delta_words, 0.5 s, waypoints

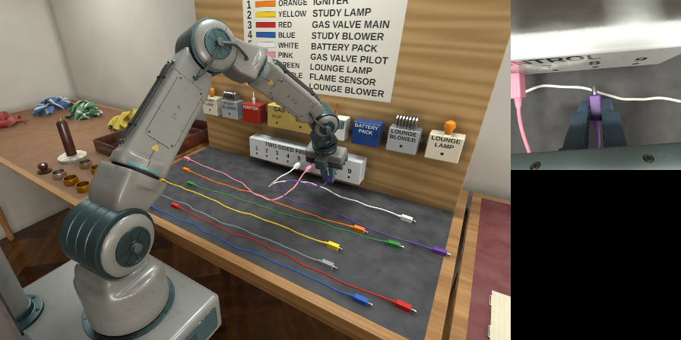R 213 465 843, 22 93 30, 82 -1 -57, 12. Base. Camera 528, -1 46 89, 100 3 0

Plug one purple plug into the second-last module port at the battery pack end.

R right 12 away 11 tipaway 0 close 12 B500500500
